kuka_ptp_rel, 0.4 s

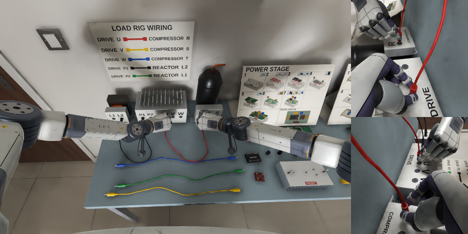R joints 52 43 -89 84 -26 3 29, 607 -128 56, 75 10 -65, -6 99 9, 1, tips 14 35 124, 16 58 126, 7 44 66, -10 42 59, -22 40 54. L joints 69 30 -119 86 -43 -22 67, 605 52 55, 77 -2 -64, -4 100 -8, 1, tips 13 -36 124, 16 -59 125, 7 -44 66, -10 -41 59, -21 -41 53. Torso joints 823. Base. Head 0 52. Camera 124 0 707, 61 0 -79, 0 -100 0

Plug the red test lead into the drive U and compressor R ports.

R: PTP_REL {A1 0.54, A2 -0.92, A3 0.06, A4 -2.02, A5 0.22, A6 1.21, A7 0.16}
R: GRIP(0.0)
R: SET_thumb({thumb_x 0.4, thumb_y 6.4, thumb_z -2.7})
R: SET_index({index_x 1.1, index_y -5.8, index_z -2.2})
R: SET_middle({middle_x 0.0, middle_y 1.0, middle_z -2.4})
R: SET_ring({ring_x 0.1, ring_y 0.5, ring_z -2.0})
R: SET_little({little_x -0.3, little_y 1.0, little_z -1.6})
L: PTP_REL {A1 -0.53, A2 -0.33, A3 1.24, A4 -1.96, A5 -1.09, A6 1.76, A7 0.87}
L: GRIP(0.4)
L: SET_thumb({thumb_x 1.2, thumb_y -11.6, thumb_z -4.2})
L: SET_index({index_x 2.5, index_y 11.0, index_z -4.7})
L: SET_middle({middle_x 0.1, middle_y -0.8, middle_z -2.1})
L: SET_ring({ring_x -0.4, ring_y -0.8, ring_z -2.0})
L: SET_little({little_x -0.4, little_y -0.5, little_z -1.0})
